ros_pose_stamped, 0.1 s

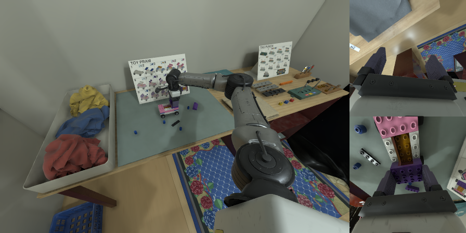R 415 -633 99, 1 0 -100, 63 -78 0, 63. L 366 446 307, 0 0 -100, 0 -100 0, 94. Head -69 47. Camera 189 -74 598, 25 -63 -73, -93 -36 0
right_pose: {position: {x: 0.4146, y: -0.6333, z: 0.0991}, orientation: {x: 0.943, y: 0.332, z: 0.003, w: 0.001}}
right_gripper: {position: 0.0628}
left_pose: {position: {x: 0.3658, y: 0.4458, z: 0.3066}, orientation: {x: 1.000, y: 0.000, z: 0.000, w: 0.000}}
left_gripper: {position: 0.0940}
head: {pan: -1.198, tilt: 0.821}

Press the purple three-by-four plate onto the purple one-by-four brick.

right_gripper: {position: 0.0535}
left_pose: {position: {x: 0.3657, y: 0.4460, z: 0.3068}, orientation: {x: 1.000, y: 0.000, z: 0.000, w: 0.000}}
